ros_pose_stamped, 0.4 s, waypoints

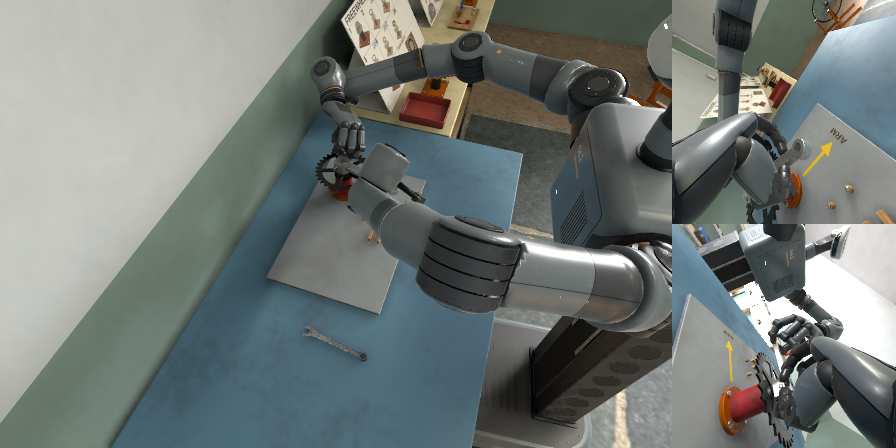R 579 -163 941, 1 67 -74, -69 54 48, 0, tips 16 35 107, 25 56 110, 6 44 69, -13 41 61. L 488 -105 940, 32 -14 -94, 19 98 -8, 4, tips 17 -32 108, 25 -59 109, 6 -45 63, -14 -43 56. Camera 402 590 1682, 16 -59 -79, -97 -23 -3
right_pose: {position: {x: 0.5793, y: -0.1634, z: 0.9413}, orientation: {x: -0.344, y: 0.867, z: 0.333, w: 0.138}}
right_gripper: {position: 0.0000}
right_thumb: {thumb_x: 0.0160, thumb_y: 0.0345, thumb_z: 0.1075}
right_index: {index_x: 0.0247, index_y: 0.0557, index_z: 0.1097}
right_middle: {middle_x: 0.0056, middle_y: 0.0442, middle_z: 0.0691}
right_ring: {ring_x: -0.0133, ring_y: 0.0408, ring_z: 0.0609}
left_pose: {position: {x: 0.4885, y: -0.1051, z: 0.9400}, orientation: {x: 0.089, y: 0.980, z: -0.056, w: 0.167}}
left_gripper: {position: 0.0039}
left_thumb: {thumb_x: 0.0175, thumb_y: -0.0316, thumb_z: 0.1075}
left_index: {index_x: 0.0250, index_y: -0.0588, index_z: 0.1090}
left_middle: {middle_x: 0.0056, middle_y: -0.0452, middle_z: 0.0630}
left_ring: {ring_x: -0.0136, ring_y: -0.0430, ring_z: 0.0560}

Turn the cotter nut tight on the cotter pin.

right_pose: {position: {x: 0.5794, y: -0.1624, z: 0.9393}, orientation: {x: -0.434, y: 0.830, z: 0.117, w: 0.330}}
right_gripper: {position: 0.0030}
right_thumb: {thumb_x: 0.0167, thumb_y: 0.0328, thumb_z: 0.1074}
right_index: {index_x: 0.0248, index_y: 0.0560, index_z: 0.1092}
right_middle: {middle_x: 0.0056, middle_y: 0.0442, middle_z: 0.0722}
right_ring: {ring_x: -0.0133, ring_y: 0.0403, ring_z: 0.0640}
left_pose: {position: {x: 0.4894, y: -0.1043, z: 0.9382}, orientation: {x: 0.088, y: 0.980, z: -0.055, w: 0.168}}
left_gripper: {position: 0.0000}
left_thumb: {thumb_x: 0.0200, thumb_y: -0.0414, thumb_z: 0.1040}
left_index: {index_x: 0.0240, index_y: -0.0476, index_z: 0.1028}
left_middle: {middle_x: 0.0056, middle_y: -0.0452, middle_z: 0.0629}
left_ring: {ring_x: -0.0135, ring_y: -0.0431, ring_z: 0.0560}
